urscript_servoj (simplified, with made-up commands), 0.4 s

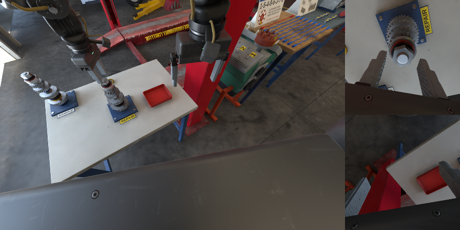R joints 157 14 -128 128 -36 41 -158, 367 -123 368, 0 0 -100, 0 100 0, 110. L joints 123 22 -127 92 -66 30 -122, 570 228 257, 0 0 -100, -99 15 0, 50. Torso joints 733. Base. Camera 116 -11 612, 49 -9 -86, -17 -98 0
right: servoj([2.7340, 0.2385, -2.2310, 2.2303, -0.6359, 0.7222, -2.7538])
right: rq_move(0)
left: servoj([2.1512, 0.3776, -2.2188, 1.6049, -1.1435, 0.5210, -2.1333])
left: rq_move(140)
set_torso([0.733])
set_base([0.000, 0.000, 0.0000])

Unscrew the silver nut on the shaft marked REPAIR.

right: servoj([2.7344, 0.2382, -2.2306, 2.2296, -0.6361, 0.7231, -2.7537])
left: servoj([2.1048, 0.3886, -2.1964, 1.6098, -1.1487, 0.4740, -2.1367])
set_base([0.000, 0.000, 0.0003])
